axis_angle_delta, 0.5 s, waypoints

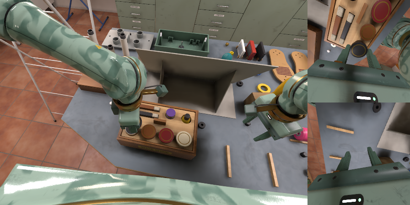R 330 -294 121, 0 1 -100, 94 35 0, 51. L 313 88 139, -1 2 -100, -99 -15 1, 50. Base. Head 6 59. Camera 129 6 571, 51 5 -86, 10 -100 0

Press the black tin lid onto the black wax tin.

right position: 0.0 0.0 0.0
left position: -0.5 1.0 -3.0; gripper: 3.9
base: 0.0 0.0 0.0
